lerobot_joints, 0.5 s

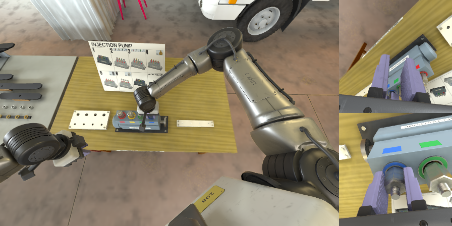R joints 86 27 -113 106 80 -67 116, 459 -88 181, 0 0 -100, 57 82 0, 26. L joints 103 49 -111 124 91 -76 -18, 424 204 320, 0 0 -100, 100 -2 0, 20. Torso joints 443. Base. Camera 207 -32 787, 31 -21 -93, -57 -82 0
{"right_j1.pos": 86.4, "right_j2.pos": 26.8, "right_j3.pos": -113.4, "right_j4.pos": 105.6, "right_j5.pos": 79.6, "right_j6.pos": -67.0, "right_j7.pos": 116.4, "right_grip.pos": 27, "left_j1.pos": 103.0, "left_j2.pos": 49.1, "left_j3.pos": -110.9, "left_j4.pos": 124.2, "left_j5.pos": 90.7, "left_j6.pos": -76.2, "left_j7.pos": -17.5, "left_grip.pos": 21, "t1.pos": 442.8, "forward.pos": 0.0, "left.pos": 0.0, "turn_left.pos": 0.0}

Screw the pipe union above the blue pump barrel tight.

{"right_j1.pos": 84.5, "right_j2.pos": 27.5, "right_j3.pos": -110.9, "right_j4.pos": 105.6, "right_j5.pos": 78.4, "right_j6.pos": -68.9, "right_j7.pos": 150.3, "right_grip.pos": 0, "left_j1.pos": 102.9, "left_j2.pos": 49.1, "left_j3.pos": -110.9, "left_j4.pos": 124.2, "left_j5.pos": 90.6, "left_j6.pos": -76.2, "left_j7.pos": -17.5, "left_grip.pos": 21, "t1.pos": 443.0, "forward.pos": 0.1, "left.pos": -0.1, "turn_left.pos": 0.0}
